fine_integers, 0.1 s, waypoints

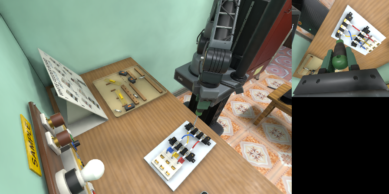R 370 232 1017, 0 2 -100, 66 75 1, 31. Base. Camera 796 447 1484, -41 -56 -72, -81 58 0
37017,23188,101667,-11079,-29271,-299,3088,0,0,0

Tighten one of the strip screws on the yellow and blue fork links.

36962,23192,101073,-12096,-28874,-306,2174,4,0,3
